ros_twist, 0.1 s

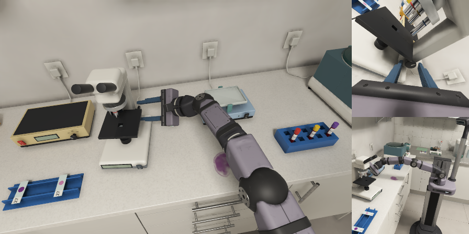R 362 -713 1010, 79 -47 -38, -14 -75 64, 54. Camera 278 -136 1530, -6 -70 -71, -99 15 -6

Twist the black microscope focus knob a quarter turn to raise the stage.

twist: {linear: {x: 0.000, y: 0.000, z: 0.000}, angular: {x: 0.00, y: 0.00, z: 0.00}}
gripper: {position: 0.054}
